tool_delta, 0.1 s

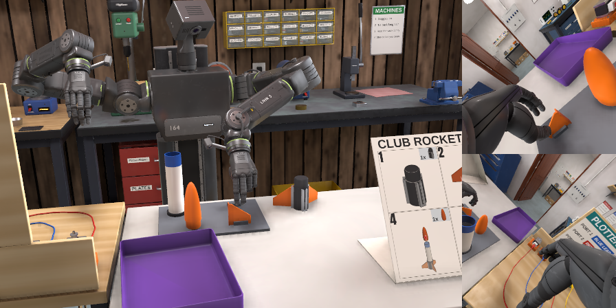R -380 247 1188, 0 100 0, 22 0 -98, 81, tips 13 -10 103, 18 89 104, 3 90 105, -11 90 102, -24 88 86. L 4 454 1104, 1 100 -8, -14 8 99, 25, tips 12 -20 105, 20 -58 105, 5 -58 105, -9 -34 55, -18 -33 50. Base. Camera 533, -1 29 96, 100 3 0

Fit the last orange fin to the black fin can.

R500500500500500500500t500500500i500500500m500500500r500500500 L499503529500500501499t500500500m500500500r500500500l500500500 B500500500
